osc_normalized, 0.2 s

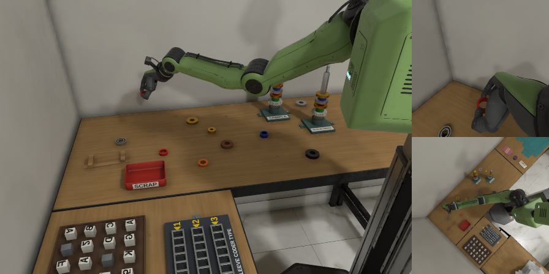R 742 -388 164, 45 24 -86, 47 -88 0, 15, tips 17 25 107, 17 66 108, 6 45 63, -10 43 56. Base. Camera 304 633 704, 16 -81 -56, -98 -18 -2

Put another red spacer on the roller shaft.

[0.001, 0.006, 0.105, 0.000, 0.000, 0.000, 0.99, 0.000, 0.000, 0.000, 0.000, 0.000, 0.000, 0.000, 0.000, 0.000, 0.000, 0.000, 0.000, 0.000, 0.000, 0.000]
